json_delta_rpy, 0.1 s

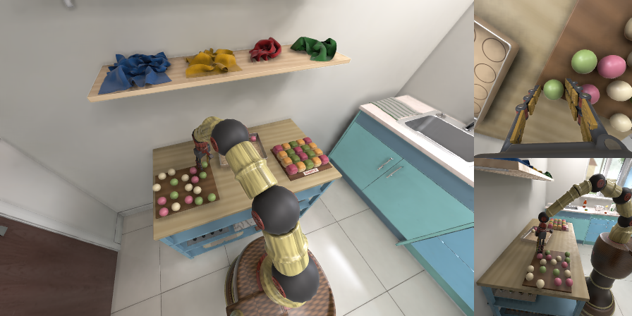R 732 190 898, 10 6 -99, -52 85 0, 56. Base. Camera 54 172 1742, 61 -19 -77, -29 -96 0

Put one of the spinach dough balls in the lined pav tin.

{"arm": {"position": {"x": -0.4, "y": 0.2, "z": -0.6}, "rotation": {"roll": -0.1, "pitch": 0.1, "yaw": 0.0}, "grip": 0.34}}
